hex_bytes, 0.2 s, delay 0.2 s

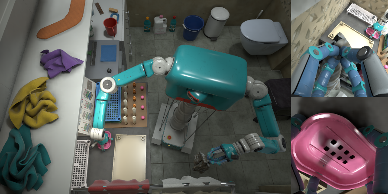R -263 1303 266, 1 100 0, -5 0 100, 115, tips 0 -63 121, 38 0 124, 0 65 121, -41 0 124. L 325 946 108, -87 40 -29, -48 -82 30, 2, tips 0 7 122, 9 0 122, 0 -8 121, -8 0 122. Base. Camera 1316, 1 91 42, 100 -1 0

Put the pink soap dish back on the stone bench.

7FD80181F80080080033C800800800800800800800800800800800800800800800800800800FFF800800800800800800800800800800800800800800800
